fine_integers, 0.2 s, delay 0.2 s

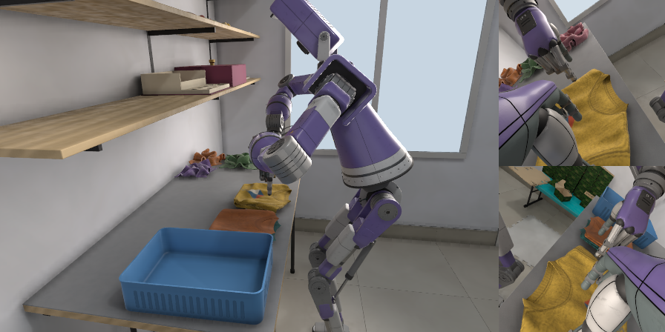R 273 -91 102, 0 -3 -100, 1 100 -3, 44, tips 15 5 125, 15 84 125, 6 44 74, -10 40 66. L 276 81 97, -1 3 -100, -14 99 3, 48, tips 15 -3 125, 16 -89 125, 6 -44 74, -10 -40 66. Base. Camera 112 1211 569, 20 -93 -32, -98 -20 -3
27304,-9060,10173,-165,-31384,450,4377,1508,498,12458,1509,8378,12546,601,4373,7374,-1006,4048,6567,27591,8099,9731,2185,-31230,-411,4801,1534,-320,12459,1561,-8877,12542,621,-4365,7422,-987,-4048,6610,0,0,0

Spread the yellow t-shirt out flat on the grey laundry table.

25252,-9879,9025,3037,-31176,221,3796,1519,1067,12470,1534,8220,12570,601,4369,7510,-1006,3946,6601,26277,7470,8563,-1299,-31328,-173,4126,1431,-703,12458,1460,-8499,12551,622,-4369,7482,-987,-3948,6610,-12,4,-1
